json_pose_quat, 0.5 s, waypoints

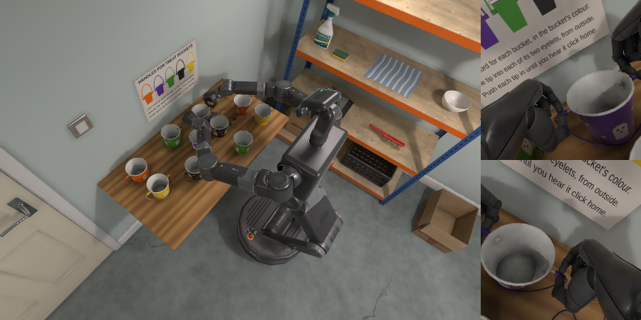R 696 -130 874, 1 16 -99, 100 -2 0, 0, tips 18 36 107, 19 55 108, 7 45 62, -11 43 56, -22 42 51. L 705 22 876, 35 -24 -91, -92 8 -38, 0, tips 19 -36 106, 19 -55 108, 7 -45 63, -10 -43 56, -22 -42 51. Base. Camera -79 730 2143, 26 -45 -85, -80 -60 7
{"right": {"position": [0.696, -0.130, 0.874], "rotation": [0.054, -0.711, -0.699, -0.057], "gripper": 0.000, "thumb": [0.018, 0.036, 0.107], "index": [0.019, 0.055, 0.108], "middle": [0.007, 0.045, 0.062], "ring": [-0.011, 0.043, 0.056], "little": [-0.022, 0.042, 0.051]}, "left": {"position": [0.705, 0.022, 0.876], "rotation": [0.053, -0.644, 0.733, -0.211], "gripper": 0.000, "thumb": [0.019, -0.036, 0.106], "index": [0.019, -0.055, 0.108], "middle": [0.007, -0.045, 0.063], "ring": [-0.010, -0.043, 0.056], "little": [-0.022, -0.042, 0.051]}, "base": [0.000, 0.000, 0.000]}

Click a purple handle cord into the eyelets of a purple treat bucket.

{"right": {"position": [0.696, -0.125, 0.874], "rotation": [0.055, -0.708, -0.702, -0.058], "thumb": [0.019, 0.049, 0.099], "index": [0.022, 0.042, 0.099], "ring": [-0.010, 0.042, 0.057]}, "left": {"position": [0.705, 0.019, 0.876], "thumb": [0.020, -0.049, 0.100], "index": [0.022, -0.041, 0.097], "middle": [0.007, -0.045, 0.062], "little": [-0.021, -0.042, 0.051]}}
